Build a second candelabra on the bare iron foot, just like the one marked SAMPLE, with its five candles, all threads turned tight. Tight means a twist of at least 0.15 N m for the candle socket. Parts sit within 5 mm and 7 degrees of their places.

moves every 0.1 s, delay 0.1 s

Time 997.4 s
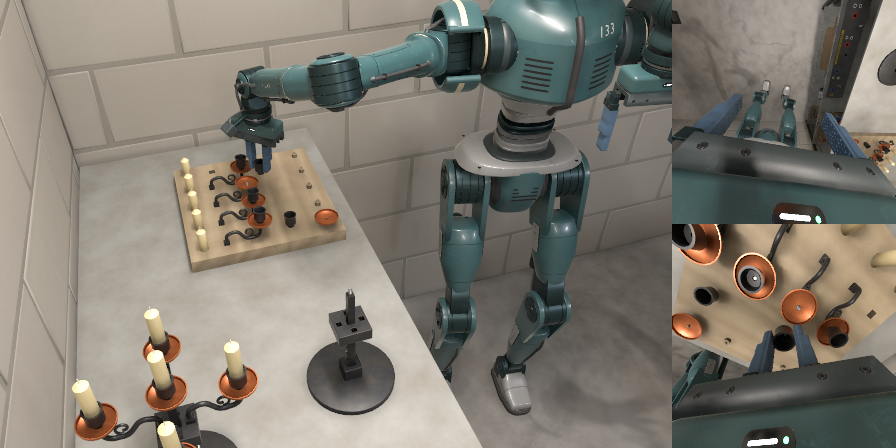C539 R449701550495600500406496534027e496620495 L618635462500600500401500489110e685593492

R489504501500466502500
R495508500500476502500
R499507500500485501500
hold
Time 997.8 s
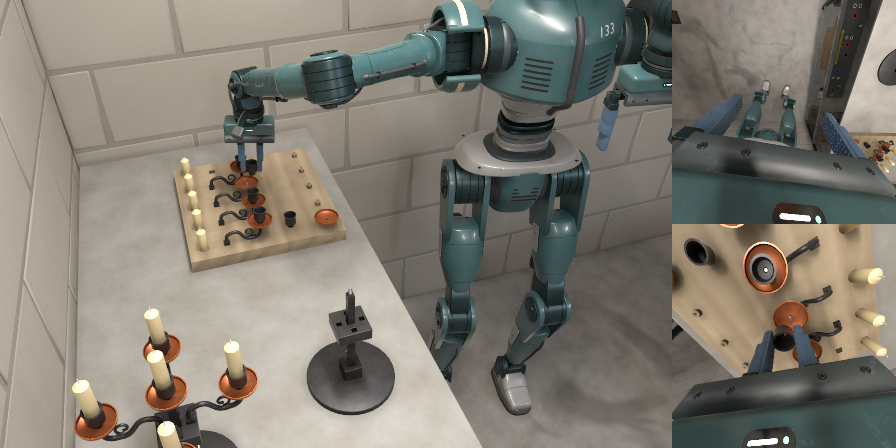C539 R445703550494600498401493490027e493620498 L618635462500600500401500489110e685593492

hold
hold
hold
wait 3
R496502497499500501500
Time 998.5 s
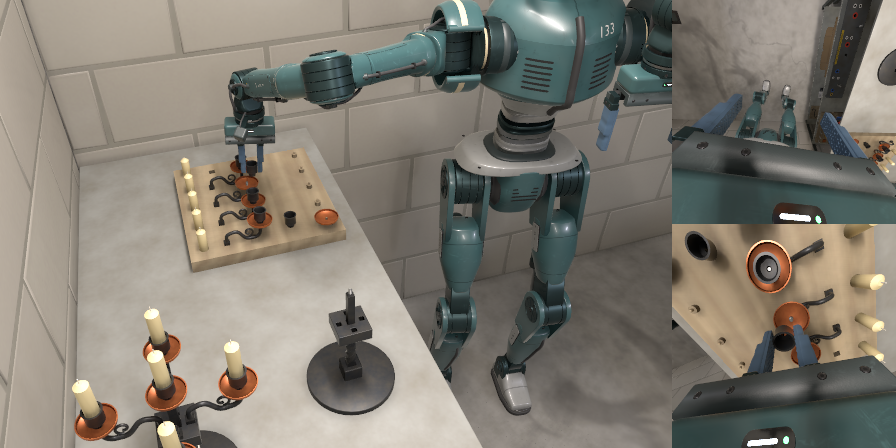C539 R445703550494600498401493487027e493620498 L618635462500600500401500489110e685593492

R493504495
R493505495500500501500
R494504496500500501500
R496502497
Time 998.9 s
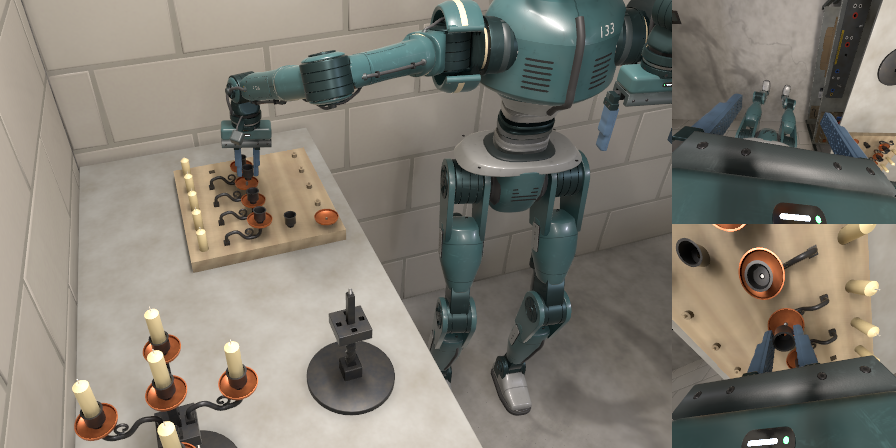C539 R442705548492600497401492487027e492621499 L618635462500600500401500489110e685593492

R499501499500500501500
hold
hold
hold
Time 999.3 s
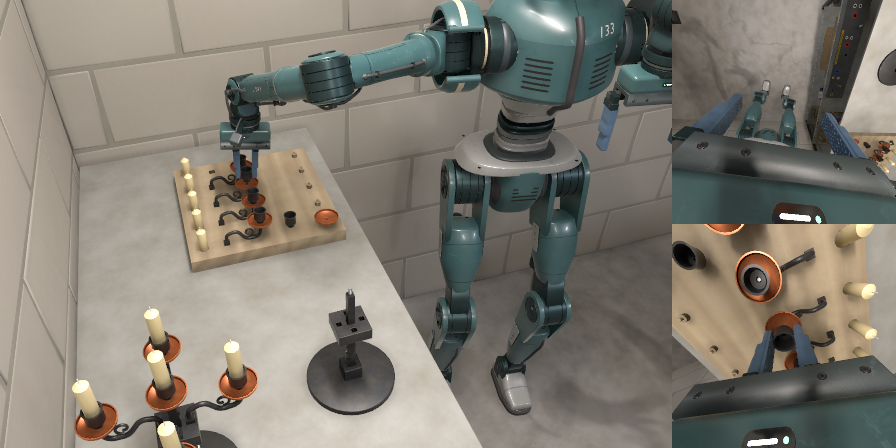C539 R442706548491600497401491487027e493621499 L618635462500600500401500489110e685593492

R500500501
R500501501500500499500
R500502500
R500504500
R500504500
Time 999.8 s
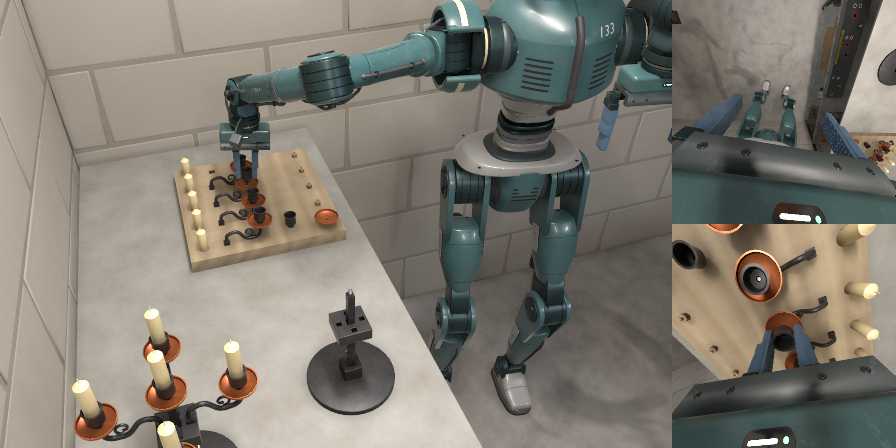C539 R442706548492600497401492487027e492621499 L618635462500600500401500489110e685593492

R499504500
R499504500
R500504500
hold
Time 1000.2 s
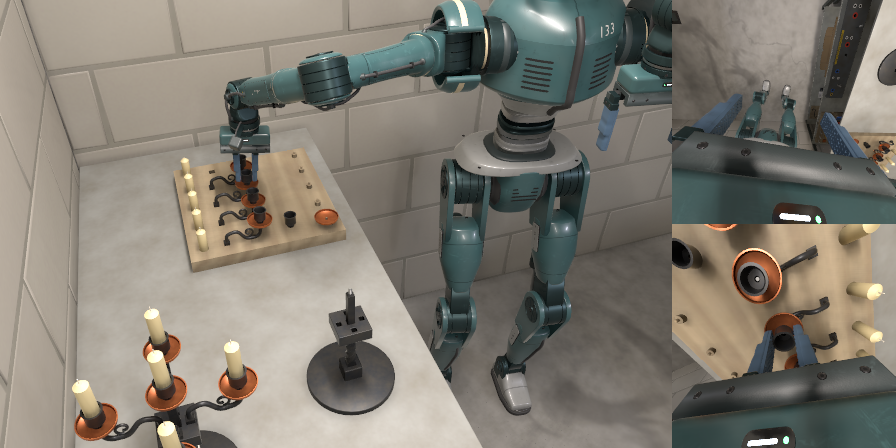C539 R442708548492600497401492487027e492622500 L618635462500600500401500489110e685593492

hold
R500500500
hold
hold
hold
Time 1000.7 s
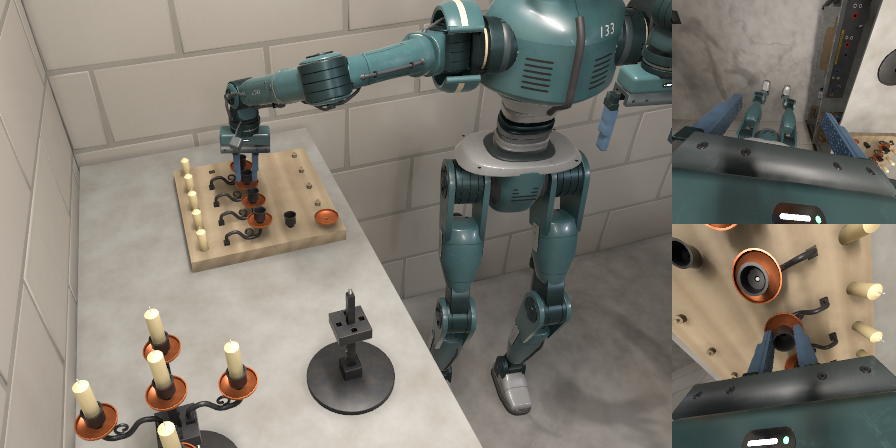C539 R442708548492600497401492487027e492622500 L618635462500600500401500489110e685593492

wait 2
R500500500498523500500
R500500500497547499500
R500500500497555498500
R500500500497556498500
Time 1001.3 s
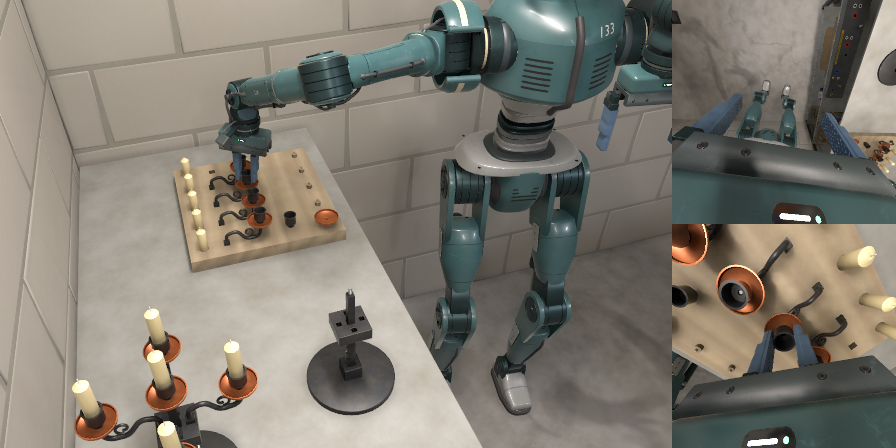C539 R442708548492600498405493532027e492621500 L618635462500600500401500489110e685593492

R500500500497556498500
R500500500497555499500
R500500500497556499500
R500500501497555498500
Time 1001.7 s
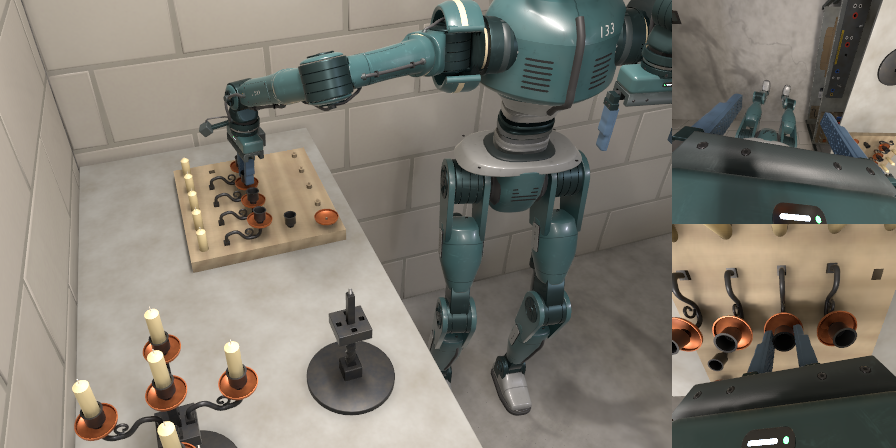C539 R442708548493600499462498592027e492621499 L618635462500600500401500489110e685593492

R500500501497555498500
R500501501497556499500
R500500500497556499500
R500500500497555498500
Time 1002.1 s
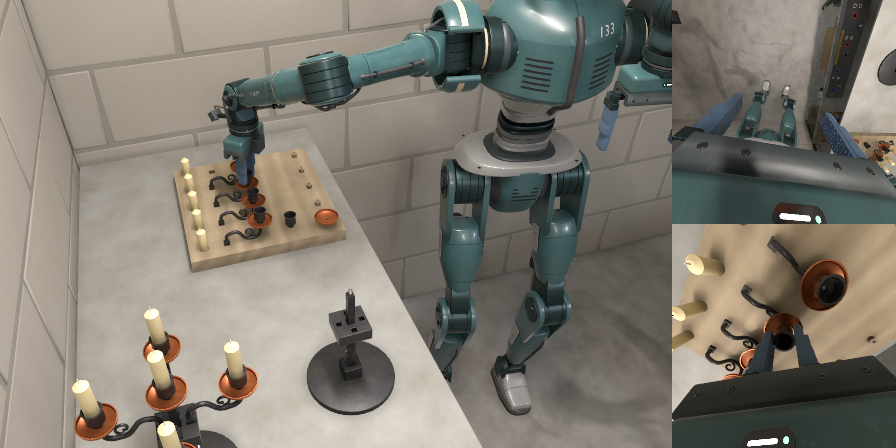C539 R442708548494600500544503590027e492622500 L618635462500600500401500489110e685593492

R500500500497555498500e499503501
R500501500497556499500
R500501500497556499500
R500500500497556498500
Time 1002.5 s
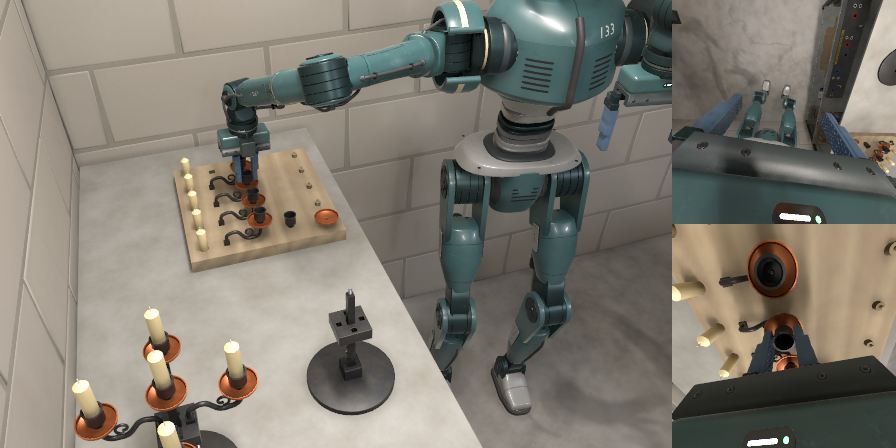C539 R442708548495600499597505525027e491622500 L618635462500600500401500489110e685594492

R500500500496556498500
R500501500496556498500
R500501500497555498500
R500500500497555498500
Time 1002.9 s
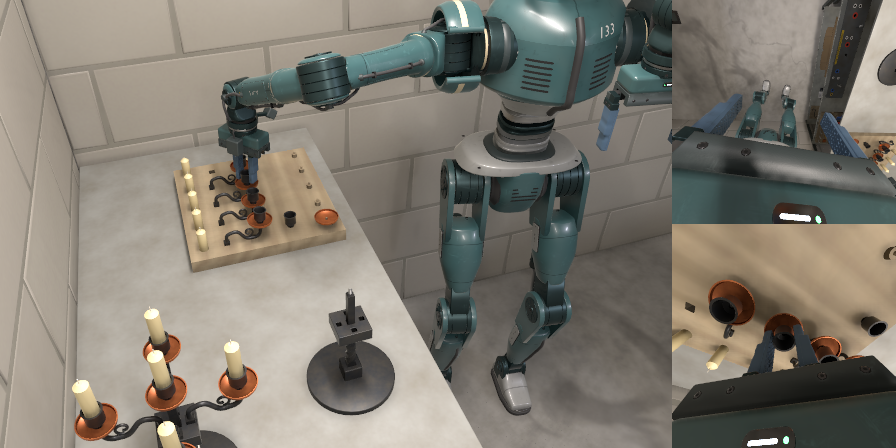C539 R442708548496600497583502444027e491622501 L618635462500600500401500489110e685593492

R500500500497556498500
R500500500497556498500
R500500500497556498500e501504498
R500501500497555498500
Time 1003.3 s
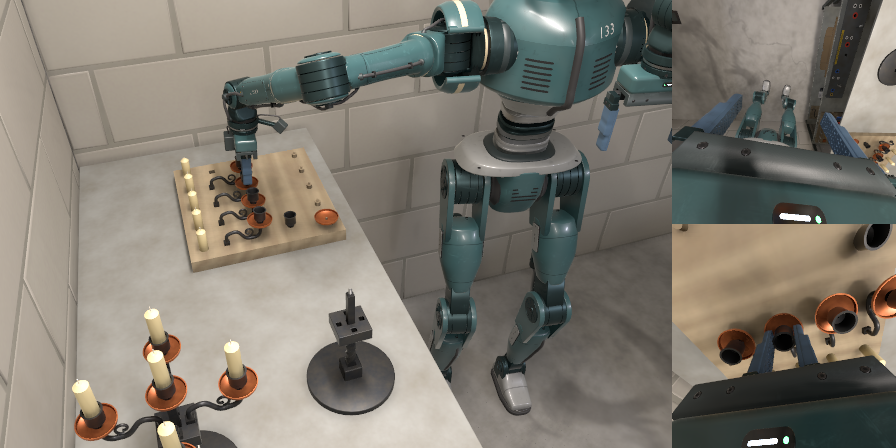C539 R442708548495600495512496401027e491622501 L618635462500600500401500489110e685594492

R500501500497555499500
R500500499497552499500
R500500499498532499500
R500500499499511500500
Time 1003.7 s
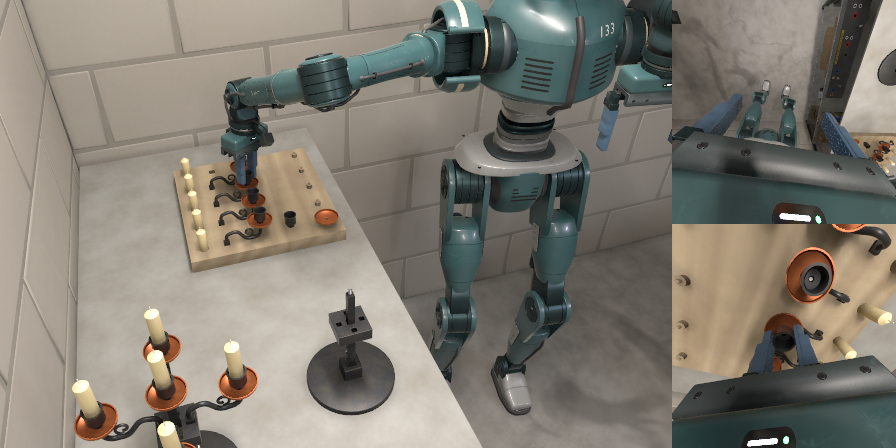C539 R442708548493600496439492421027e491623500 L618635462500600500401500489110e685593492

hold
hold
R500501500502477500510
R499501500504454501500
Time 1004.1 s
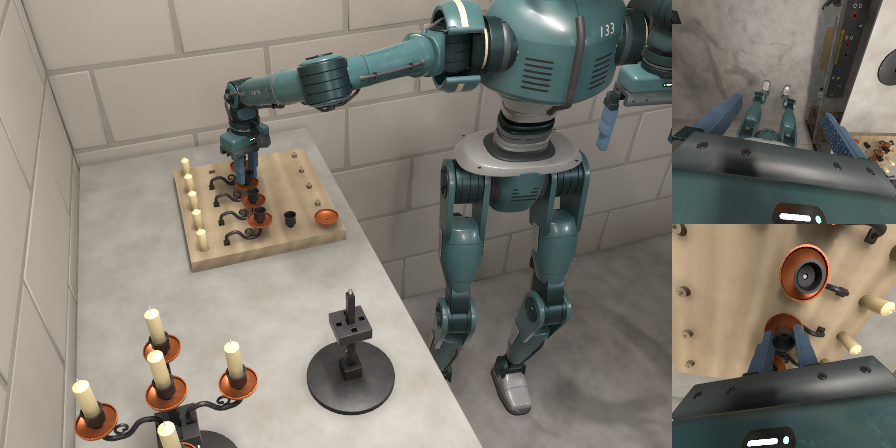C539 R442708548493600496439493421027e491622500 L618635462500600500401500489110e685593492

R499501501504447501500
R500500500504446501500
R500500500503446502500
R500500500503446502500
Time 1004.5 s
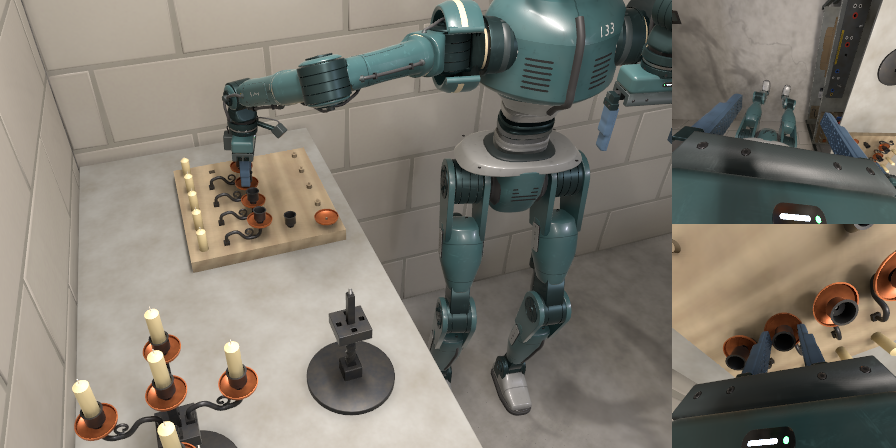C539 R442709548494600497515498401037e491623500 L618635462500600500401500489110e685593492

R500500500503446502500
R500500500503446502500e501504498
R500500500503446502500
R500500500503445501500
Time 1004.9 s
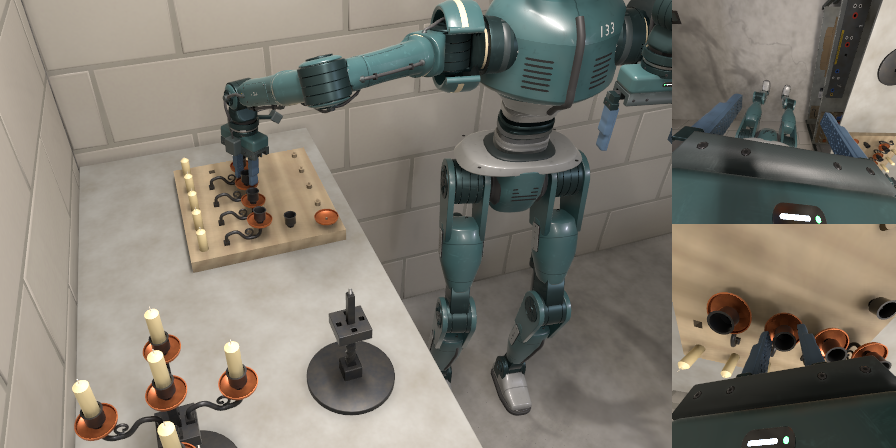C539 R442708548494600497583504444037e491623500 L618635462500600500401500489110e685593492

R500500500503446501500
R500500500503447502500
R500500500503446502500
R500500500503447502500
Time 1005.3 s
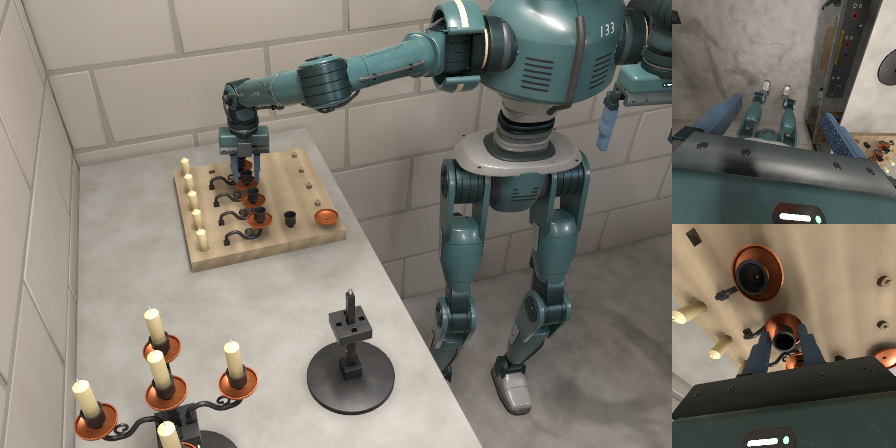C539 R442709548494600497597506524037e491623500 L618635462500600500401500489110e685593492

R500500500503446502500
R500500500503447502500
R500500500503446502500
R500500500503446502500
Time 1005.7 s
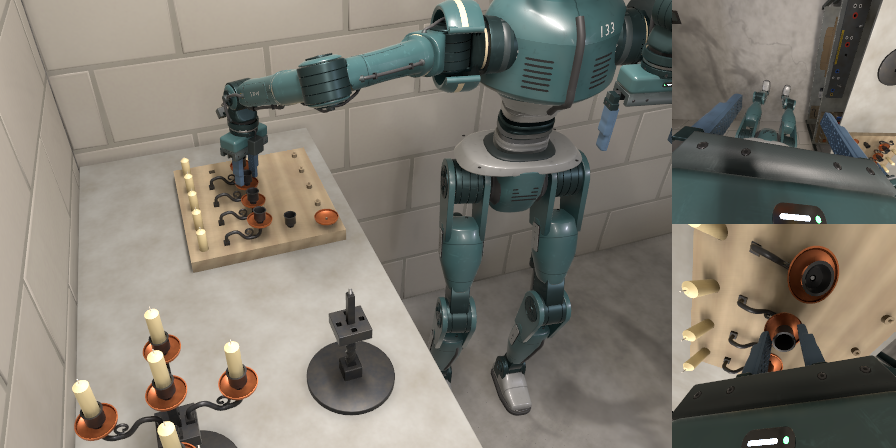C539 R442709548494600497548505588037e491623500 L618635462500600500401500489110e685593492

R500500500503447502500
R500500500503447502500
R500500500503446502500
R500500500503446502500e500503500
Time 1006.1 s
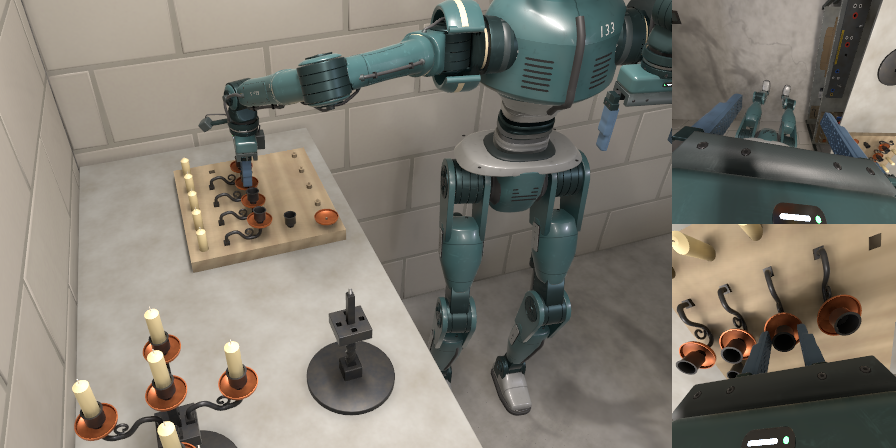C539 R442709548494600497468501595037e491622500 L618635462500600500401500489110e685593492

R500500500503446502500
R500499500503447502500
R500499500503446501500
R500500500504446501500
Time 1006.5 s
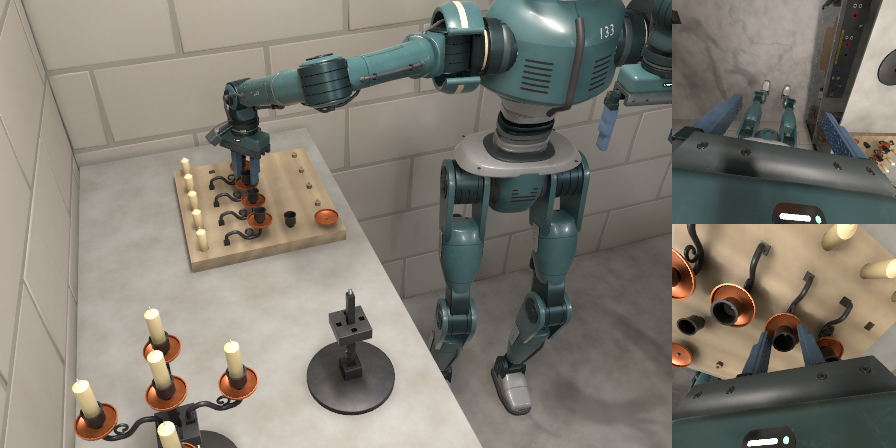C539 R442708548494600497409496541037e491623500 L618635462500600500401500489110e685594492

R500501500503445502500
R500500500503449502500
R500500501502469501500e501503498
hold
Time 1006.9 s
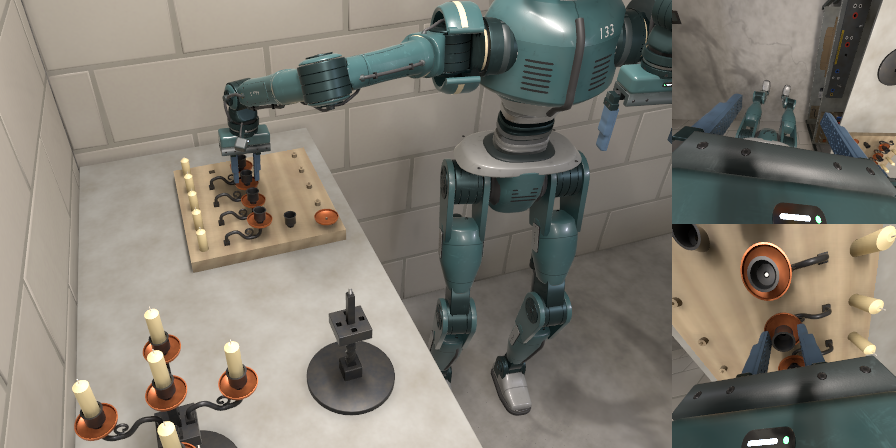C539 R442708548494600497406493466037e491622500 L618635462500600500401500489110e685594492

hold
hold
R500500500500500500463
hold
hold
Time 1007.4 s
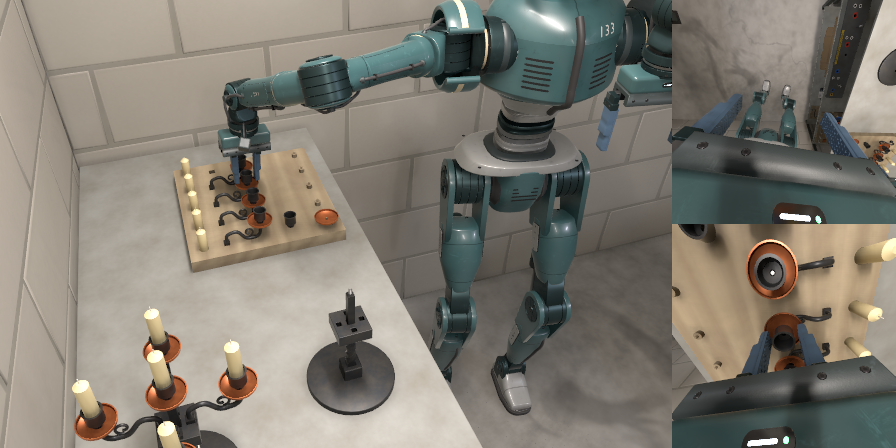C539 R442709548494600497407493463037e491623500 L618635462500600500401500489110e685593492

hold
R500500500500504500500
R500500500499523499500
R500499500498543499500
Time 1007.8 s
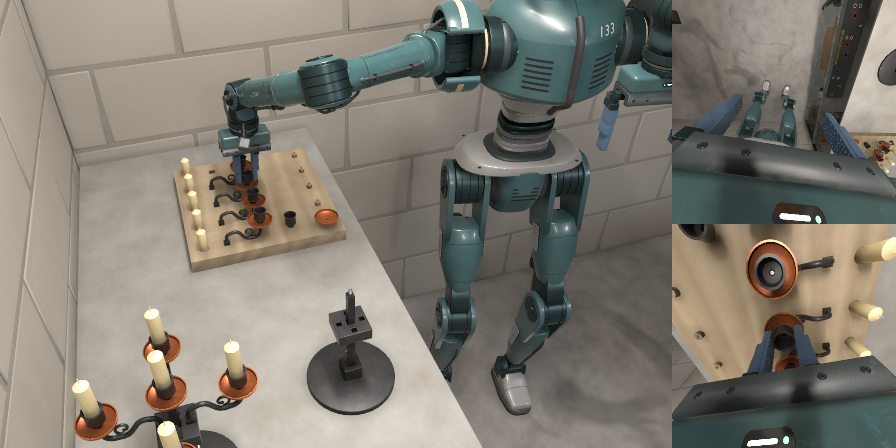C539 R442709548494600497407493465028e492623500 L618635462500600500401500489110e685593492

R500499500497552499500
R500500500497554499500
R500500500497554499500
R500500500497553498500
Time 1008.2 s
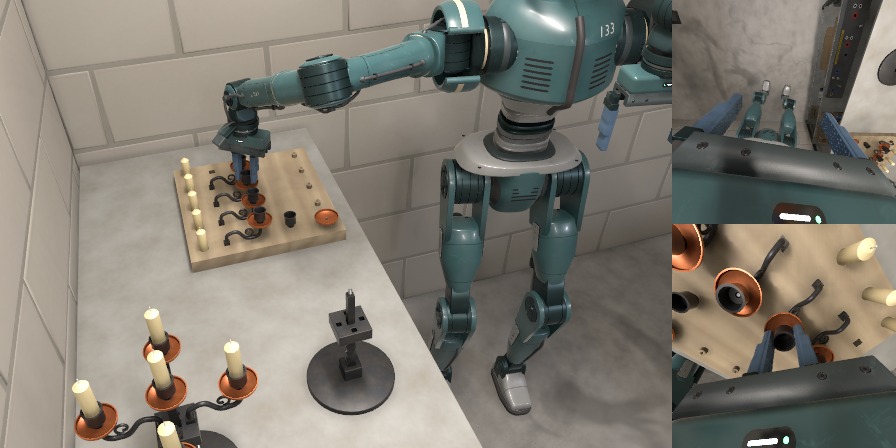C539 R442708548494600498407495537028e492623500 L618635462500600500401500489110e685593492

R500500500497554498500
R500500500497554499500
R500500500497554499500
R500500500497554499500
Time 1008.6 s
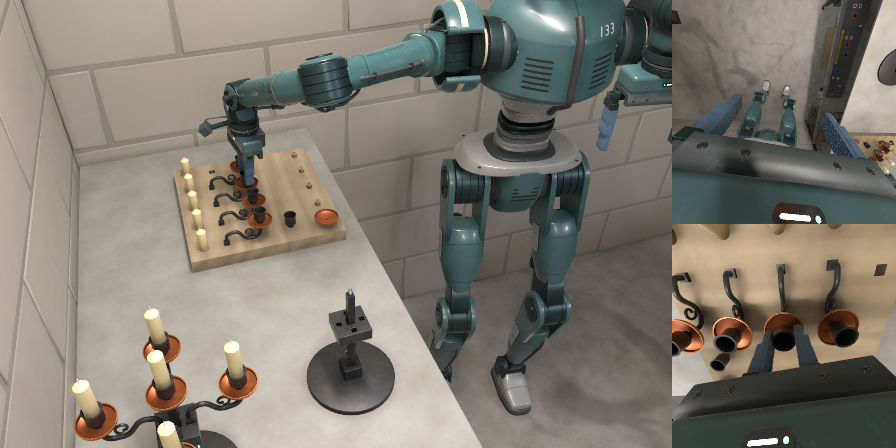C539 R442709548494600498464500593028e491622500 L618635462500600500401500489110e685593492

R500500500497554498500e500503500
R500500500497554498500
R500499500497554499500
R500499500497554499500
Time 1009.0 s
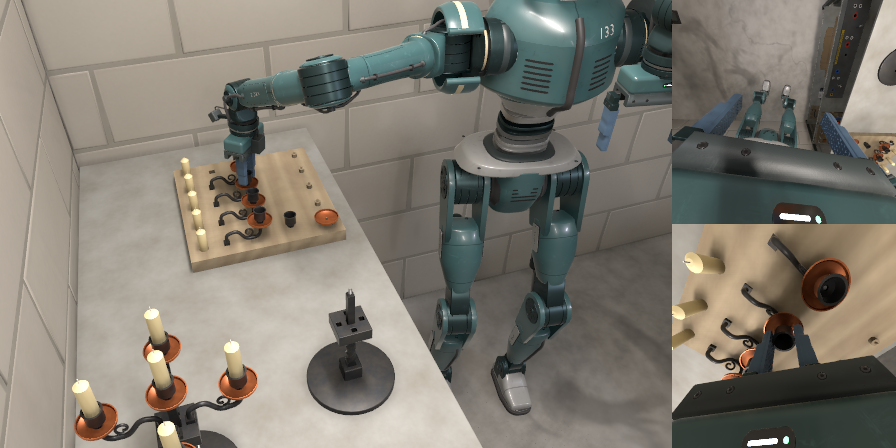C539 R442709548494600498544505590028e492623500 L618635462500600500401500489110e685594492

R500500500497554499500
R500500501497554499500
R500500500497554498500
R500499500497553498500
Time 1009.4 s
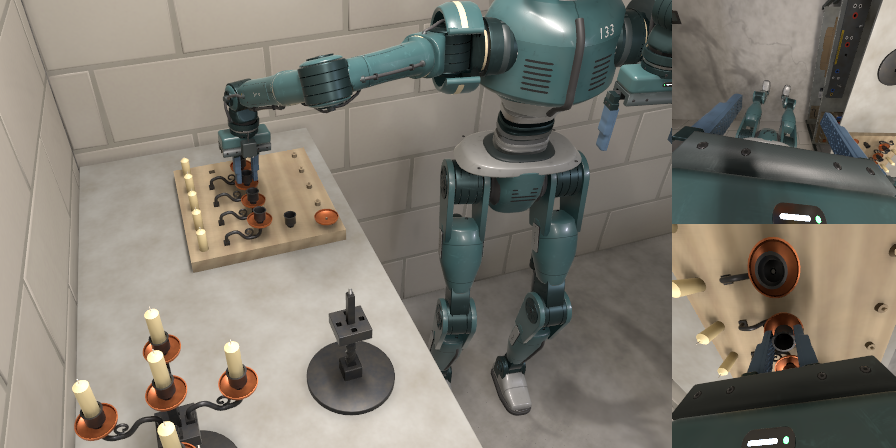C539 R442709548494600498596507528028e492623500 L618635462500600500401500489110e685594492

R500500500497553499500
R500500501497554499500
R500499500497554498500
R500499500497554498500
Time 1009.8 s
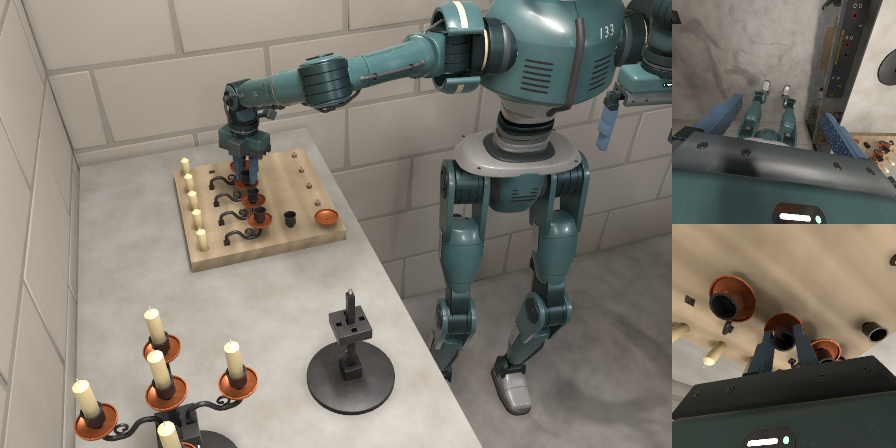C539 R442709548494600498586504449028e492623500 L618635462500600500401500489110e685594492

R501500500497554499500
R501500500497554499500
R500499500496554498500
R500499500496554498500
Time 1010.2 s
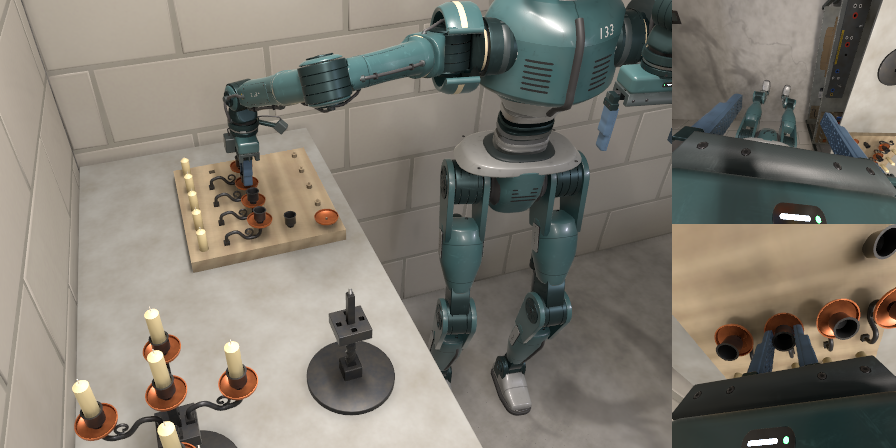C539 R442709548494600498521499402028e492622500 L618635462500600500401500489110e685594492

R500500501497554499500
R501500500497550499500
R501499500498530499500
R500499500499510500500
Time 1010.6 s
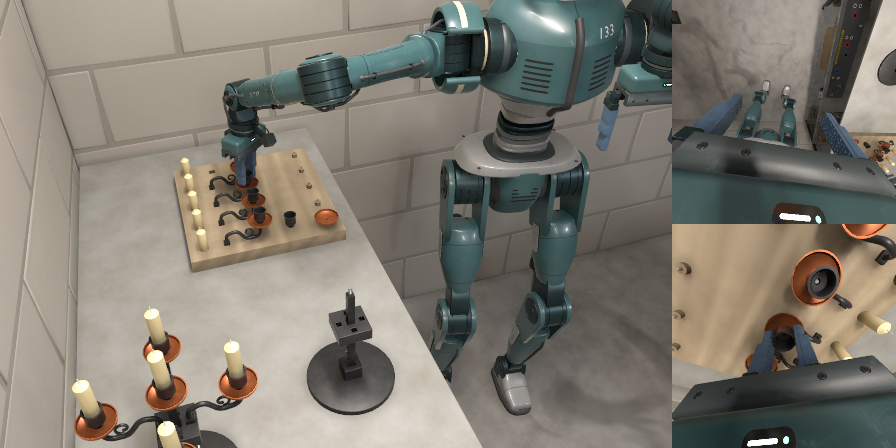C539 R442709548494600498444495417028e491622500 L618635462500600500401500489110e685594492

R500499500500502500500
hold
hold
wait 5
R501499500501476501510e501502498
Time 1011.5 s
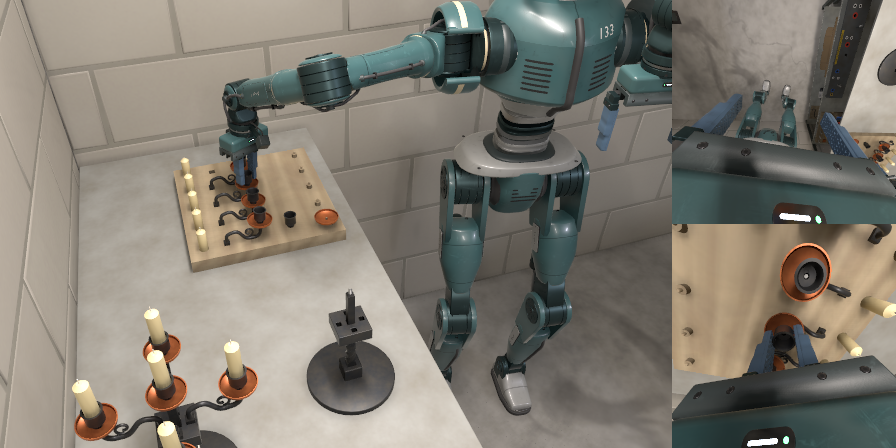C539 R442709548494600498437494423028e491622500 L618635462500600500401500489110e685594492

R501498500503453502500
R501499500503447502500
R500500500503446501500
R500500500503446501500
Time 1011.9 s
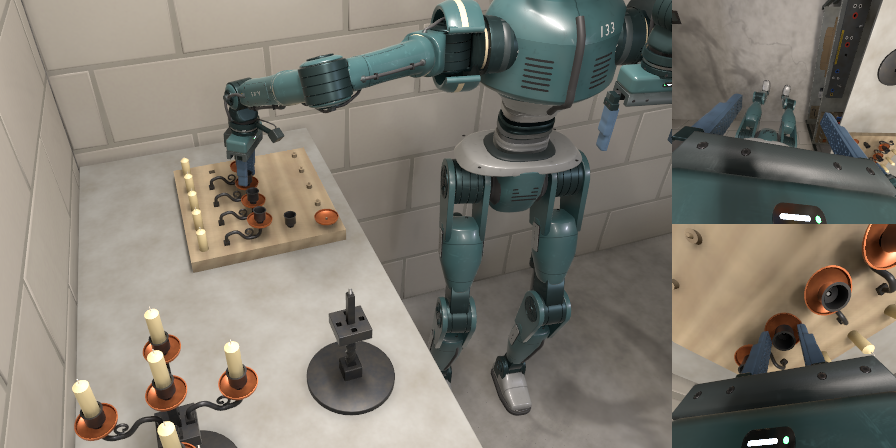C539 R442708548493600498487497401038e492623499 L618635462500600500401500489110e685593492

R500500500503445501500
R500500500504446502500
R500500500503446502500
R500500499503446501500e500503500
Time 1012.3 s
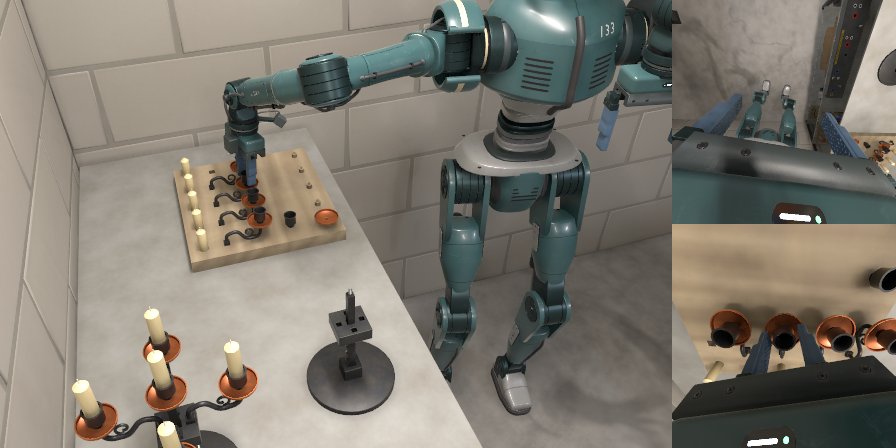C539 R442708548494600498564502423038e492622500 L618635462500600500401500489110e685593492

R500500500504446501500
R500500500504446502500
R500500500503446502500
R500500500503446501500
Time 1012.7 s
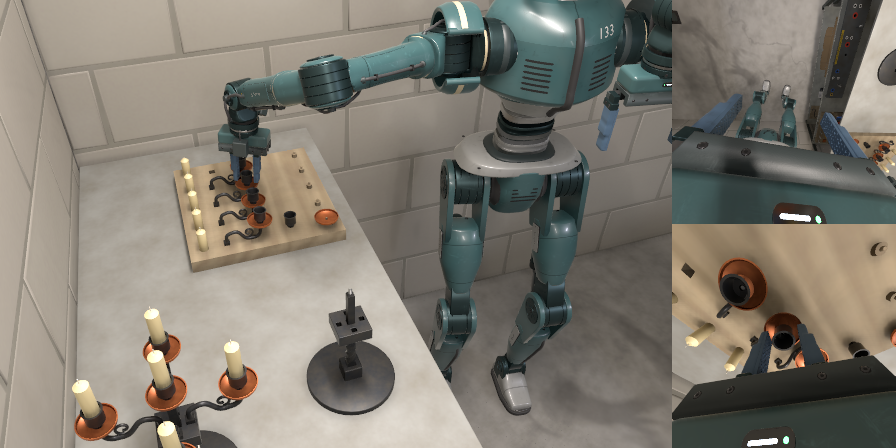C539 R442708548494600498600506496038e492623499 L618635462500600500401500489110e685594492

R500500501503446501500
R500500501503446501500e501503498
R500500500503446502500
R500500499503446502500
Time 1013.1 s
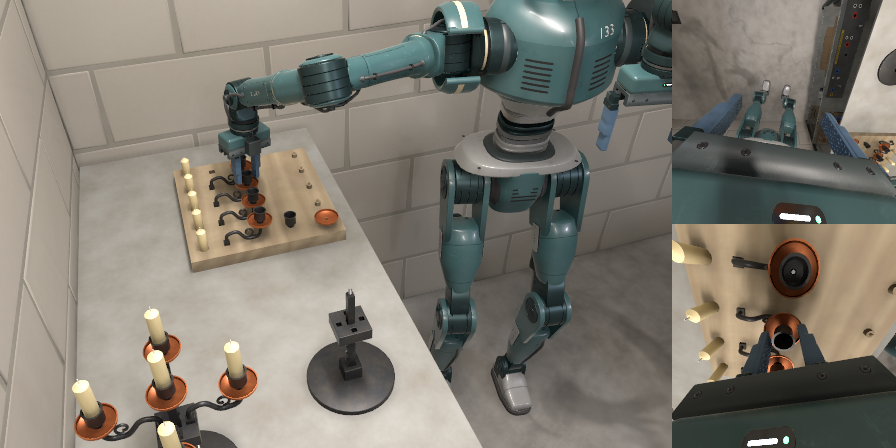C539 R442708549494600498570506571038e492623500 L618635462500600500401500489110e685593492

R500501500503446501500
R500500500504446501500
R500500500503446502500
R500500500503446502500
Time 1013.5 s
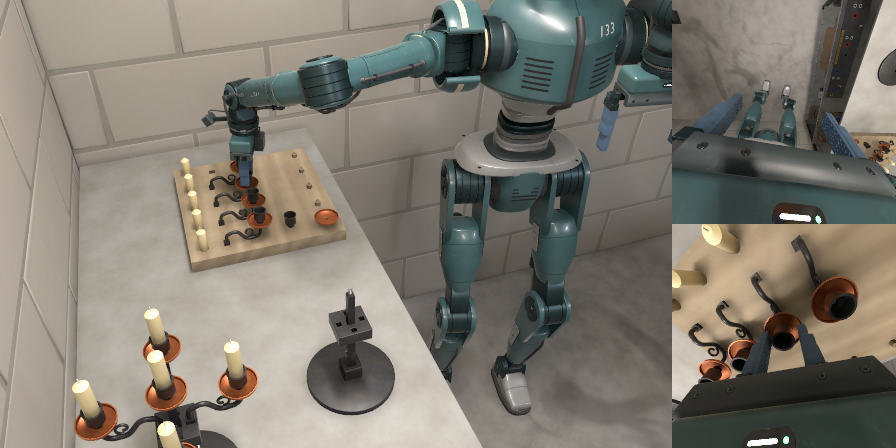C539 R442708548494600498495502600038e492623499 L618635462500600500401500489110e685593492

R500500500503446502500
R500500500503446501500
R500500500503446501500
R500500500503446501500
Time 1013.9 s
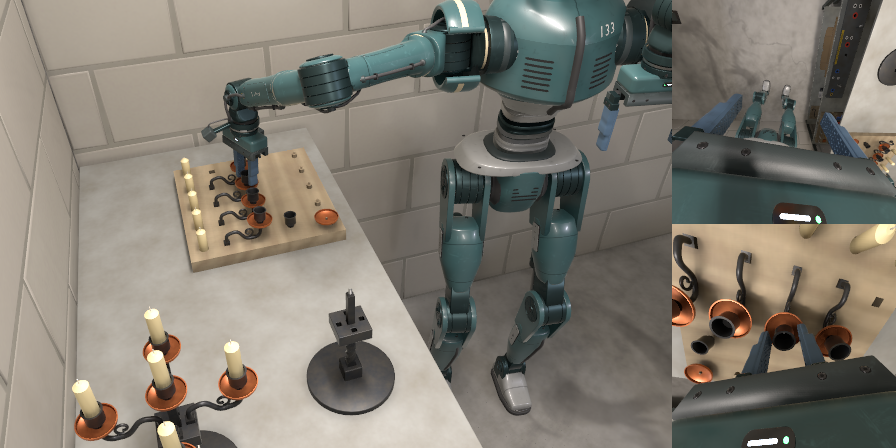C539 R442708548494600498423497564038e492623500 L618635462500600500401500489110e685593492

R500500500503446502500e502503497
R500500500503446502500
R500500500503450501500
R500500500502469501500
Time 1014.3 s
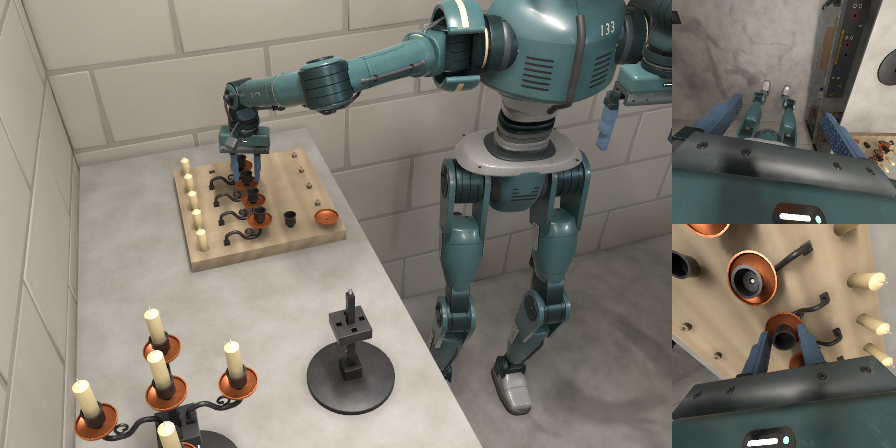C539 R442708548494600497401493486038e492624499 L618635462500600500401500489110e685593492

R500500500501489500500
hold
hold
hold
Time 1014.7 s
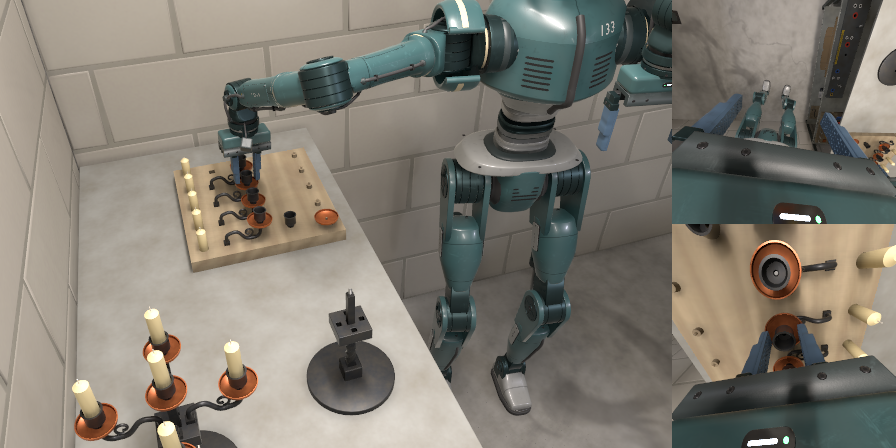C539 R442708548494600498409494459038e492624499 L618635462500600500401500489110e685593492

hold
R500499501500500500462
hold
R500500500
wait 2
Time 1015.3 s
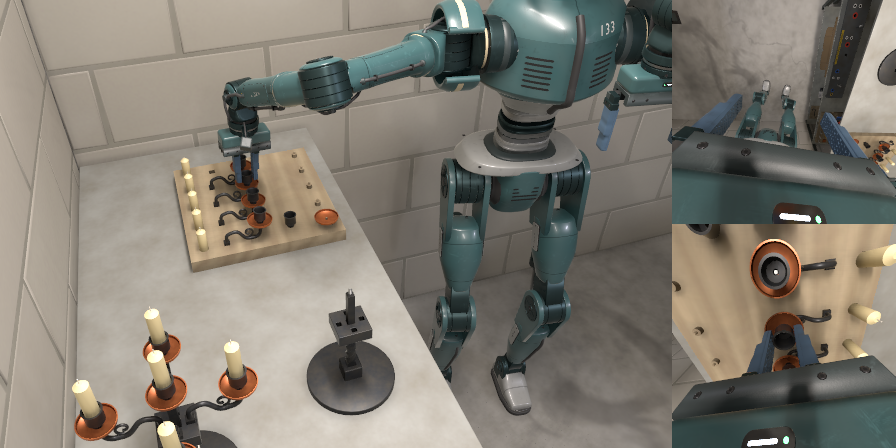C539 R442708548494600498409494459028e492624499 L618635462500600500401500489110e685593492

hold
R500501500499513500500
R500501500498535500500
R499501500497549499500
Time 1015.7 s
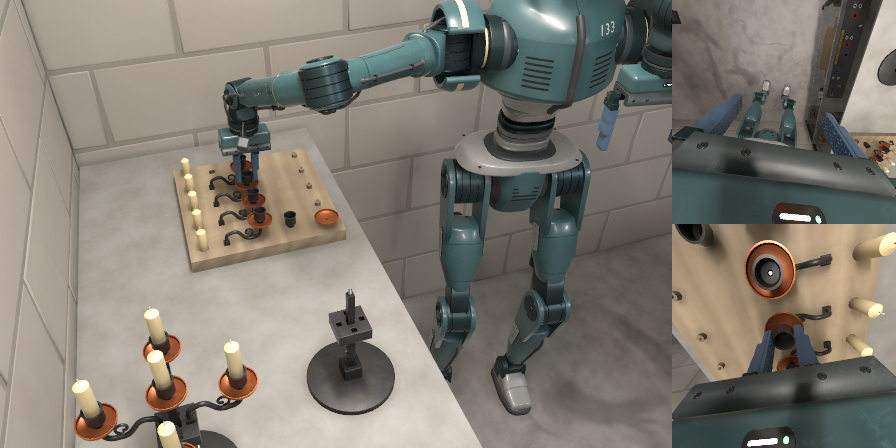C539 R442708548494600498404493474028e492624499 L618635462500600500401500489110e685593492

R499501500497554499500
R499501500497554499500
R499501500497553499500
R499501500497555499500
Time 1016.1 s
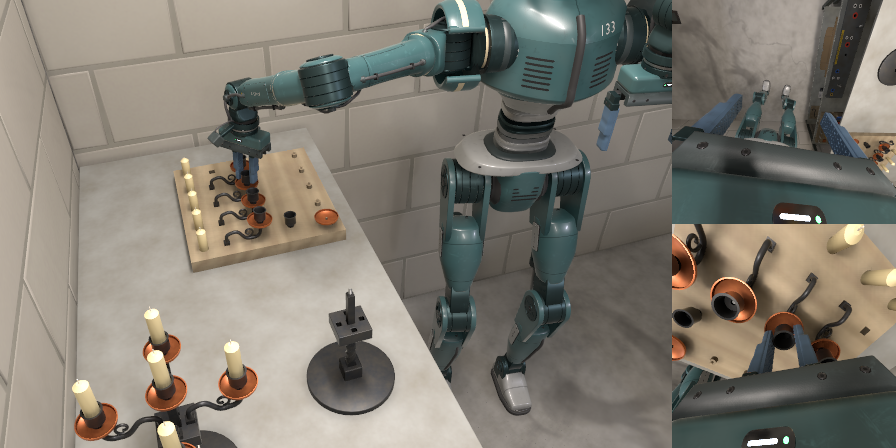C539 R442708548494600498415496552028e492623499 L618635462500600500401500489110e685593492

R499501500497555499500
R499501500497554499500
R499501501497554499500e500503500
R499501501497554499500
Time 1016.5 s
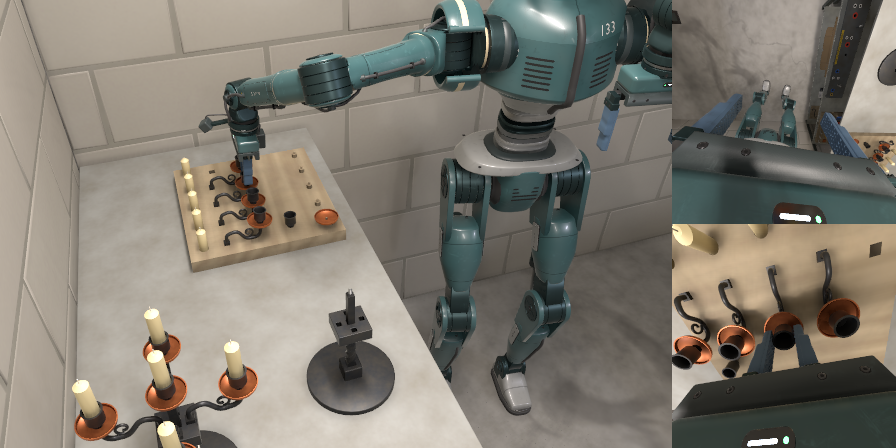C539 R442708548494600498482501598028e492622500 L618635462500600500401500489110e685593492

R499501500497554499500
R499501500497554499500
R500501500496554499500
R500501500496553499500
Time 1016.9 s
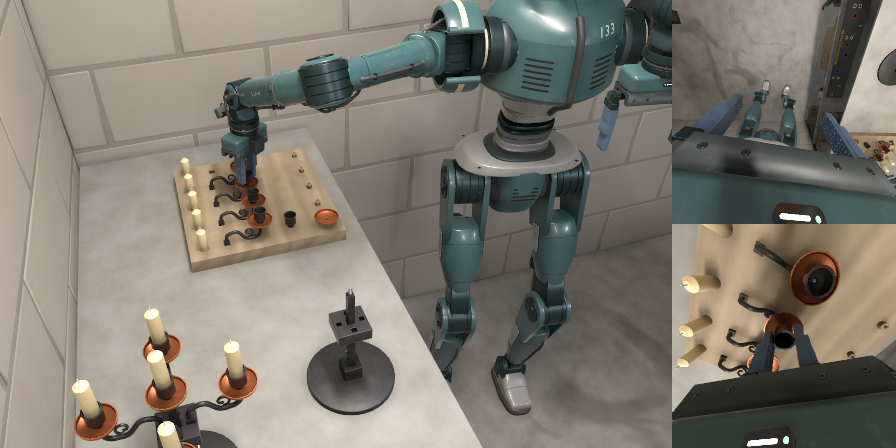C539 R442708549493600498560506580028e492623500 L618635462500600500401500489110e685593492

R500501500496554498500
R500501500497555498500
R500501499497554499500
R500501499497554499500
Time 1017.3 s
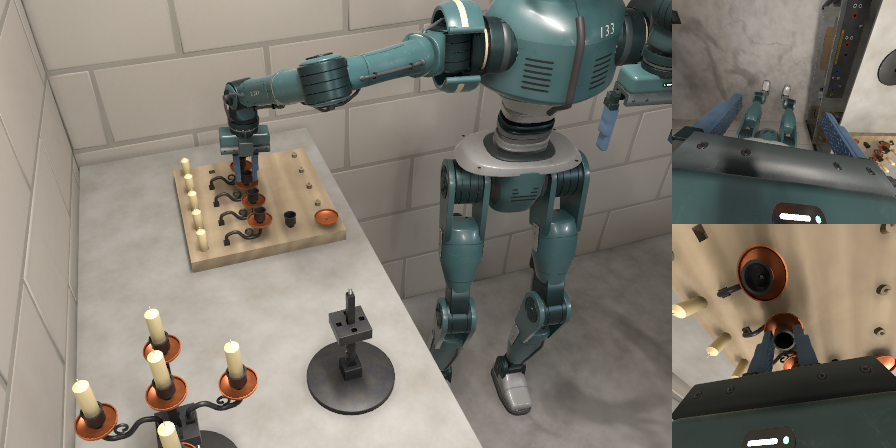C539 R442708549494600498599507510028e491622500 L618635462500600500401500489110e685593492

R500501500496554499500e500502500
R500501500496554499500
R500501500496554498500
R500501500496554498500
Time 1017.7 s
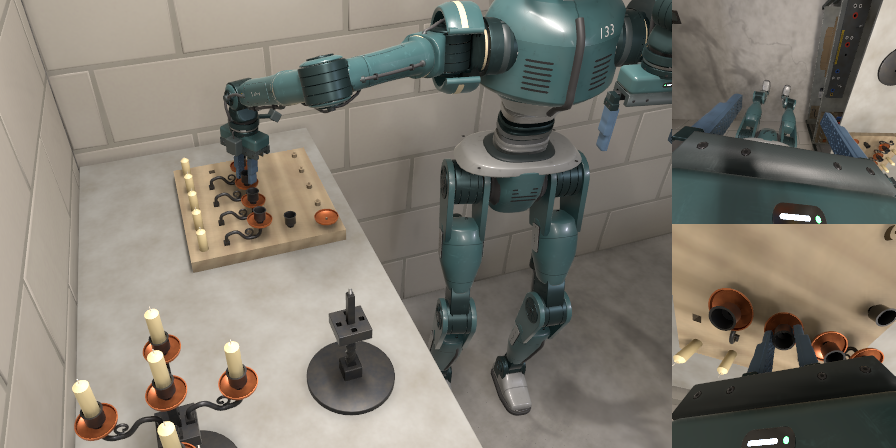C539 R442708549493600498574504433028e492623500 L618635462500600500401500489110e685594492

R500501500497554498500
R500501500497553498500
R500501500497554499500
R500501500496555499500
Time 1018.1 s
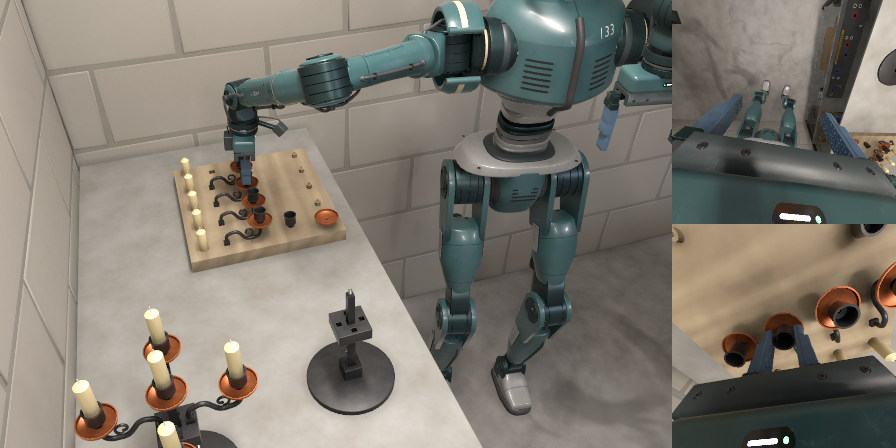C539 R442708549494600498501498400028e491623500 L618635462500600500401500489110e685594492

R500501500496554499500
R500501500497542499500
R500501499499519500500
hold
